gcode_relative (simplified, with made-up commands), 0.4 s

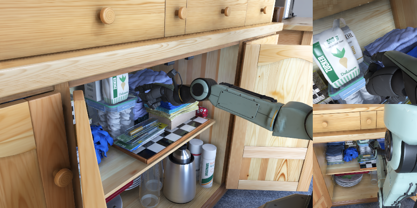R 101 -697 150, 57 -61 -54, -69 -72 8, 0, tips 35 99 103, 32 162 127, 7 48 77, -13 45 71. Camera 725 -98 497, -72 -59 -37, -63 77 2

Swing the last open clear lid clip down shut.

G91 G1 X-1.6 Y-3.8 Z-32.0
